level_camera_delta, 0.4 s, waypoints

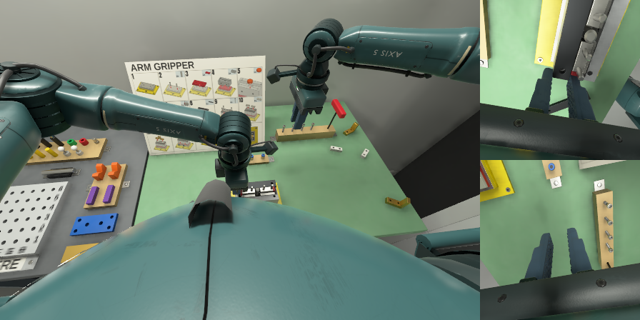R 160 377 397, 0 100 0, -10 0 99, 20. L -12 463 239, 0 100 0, 10 0 -100, 20. Base. Head -6 55. Camera 558, 0 82 57, 100 0 0

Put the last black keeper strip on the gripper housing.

R500500500499500500500 L500500500500500500515 B500500500 E500500
